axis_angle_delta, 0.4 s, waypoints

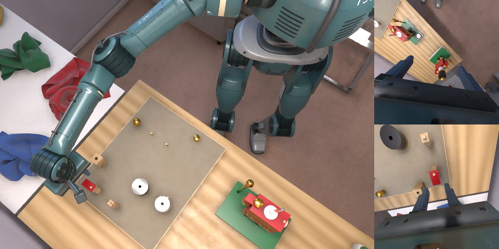R 475 -569 892, -1 0 -100, 86 -51 0, 38. L 513 205 1315, 0 0 -100, 0 100 0, 110. Base. Camera 586 -240 1767, -34 -4 -94, -10 99 0

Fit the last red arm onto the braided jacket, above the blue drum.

right position: 0.5 0.8 -3.5; rotation: 0.92 0.15 0.36 1.2
left position: 0.0 0.0 0.0
base: 0.0 0.0 0.0
